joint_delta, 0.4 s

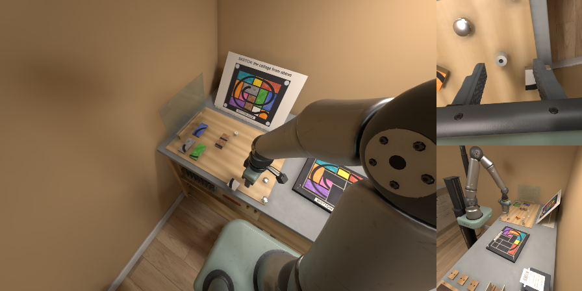R joints -47 12 -7 139 3 28 136, 287 210 82, 1 0 -100, -99 14 -1, 56. Torso joints 509. Base. Camera -6 188 690, 49 30 -82, 53 -85 0

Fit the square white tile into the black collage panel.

R415537525473502492617500 B500500500
